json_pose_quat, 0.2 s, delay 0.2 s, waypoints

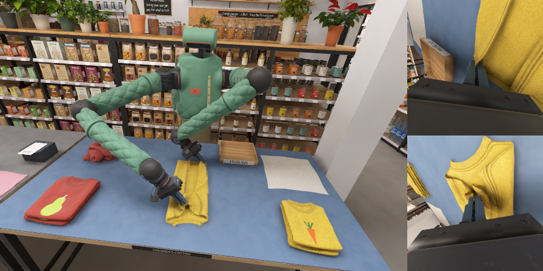R 823 -178 40, 14 60 -79, -17 -77 -61, 3. L 529 -45 29, 15 65 -74, -16 -73 -67, 4. Base. Camera 1421 -214 711, -86 16 -49, 16 99 5
{"right": {"position": [0.823, -0.178, 0.040], "rotation": [0.323, -0.940, 0.105, -0.038], "gripper": 0.003}, "left": {"position": [0.529, -0.045, 0.029], "rotation": [0.355, -0.928, 0.104, -0.040], "gripper": 0.004}, "base": [0.000, 0.000, 0.000]}

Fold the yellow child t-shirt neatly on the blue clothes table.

{"right": {"position": [0.825, -0.172, 0.046], "rotation": [0.320, -0.941, 0.106, -0.035], "gripper": 0.026}, "left": {"position": [0.531, -0.038, 0.038], "rotation": [0.354, -0.929, 0.104, -0.041], "gripper": 0.031}}
